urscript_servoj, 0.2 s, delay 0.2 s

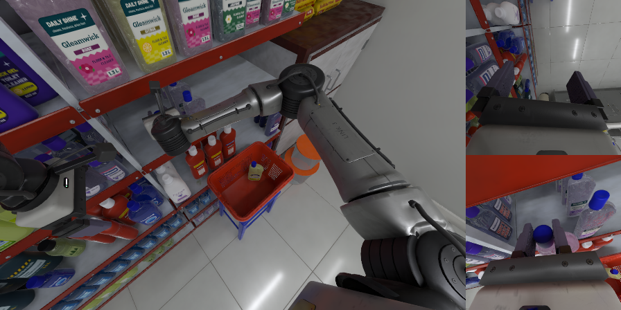R joints 93 30 -101 103 20 -78 -84, 665 -120 596, 93 -13 -35, -14 -99 0, 32. L joints 99 36 -83 109 -75 91 -29, 466 101 643, -3 -15 -99, -97 25 -1, 94. Torso joints 552. Base. Camera 213 -45 978, 41 -35 -84, -65 -76 0
servoj([1.6191, 0.5263, -1.7552, 1.7995, 0.3416, -1.3579, -1.4691]) # right
rq_move(169) # right
servoj([1.7363, 0.6220, -1.4526, 1.9054, -1.3074, 1.5914, -0.5093]) # left
rq_move(0) # left
set_torso([0.552])
set_base([0.000, 0.000, 0.0000])

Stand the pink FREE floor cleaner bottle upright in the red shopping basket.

servoj([1.5817, 0.6632, -1.7867, 2.0099, 0.3068, -1.6385, -1.3392]) # right
rq_move(253) # right
servoj([1.7405, 0.6201, -1.4504, 1.9016, -1.3031, 1.5956, -0.5100]) # left
set_torso([0.550])
set_base([0.000, 0.000, 0.0001])
